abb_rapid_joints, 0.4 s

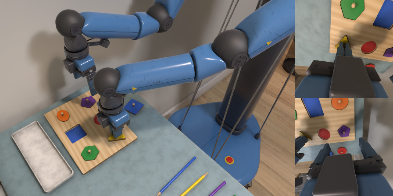R joints 5 27 86 0 -113 -5, 583 -260 886, 0 0 -100, 0 -100 0, 94. L joints -29 45 42 0 -87 28, 600 -78 814, 0 0 -100, -3 -100 0, 7. Torso joints 659. Camera 810 312 1477, -43 -49 -76, -75 66 0
T_ROB_R: MoveAbsJ [5.0,27.2,86.1,0.0,-113.4,-5.0], vmax, fine, tool0;
T_ROB_R: g_MoveTo 94.0;
T_ROB_L: MoveAbsJ [-29.4,44.6,42.4,0.0,-86.8,27.7], vmax, fine, tool0;
T_ROB_L: g_MoveTo 6.8;
Set_torso [659.2];

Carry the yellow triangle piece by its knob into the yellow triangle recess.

T_ROB_L: MoveAbsJ [-29.4,45.0,40.2,0.0,-84.9,27.7], vmax, fine, tool0;
T_ROB_L: g_MoveTo 0.4;
